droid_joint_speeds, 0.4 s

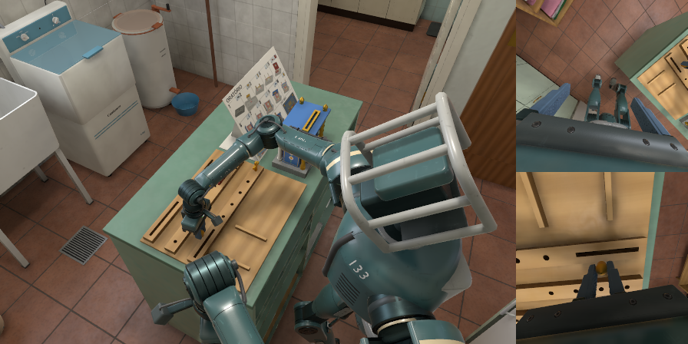R joints 75 51 -90 90 -100 78 63, 492 -284 63, 1 0 -100, 39 92 0, 19. L joints 132 38 -102 103 -55 97 -116, 391 145 400, 0 0 -100, 0 -100 0, 110. Torso joints 436. Base. Camera 331 391 1108, -3 -66 -75, -100 5 -1

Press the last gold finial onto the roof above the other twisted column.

[0.06, 0.76, 0.03, 0.68, 0.06, 0.05, -0.79, 0.92, 0.00, 0.00, 0.00, 0.00, 0.00, 0.00, 0.00, 0.00, 0.001, 0.000, 0.000, 0.000]
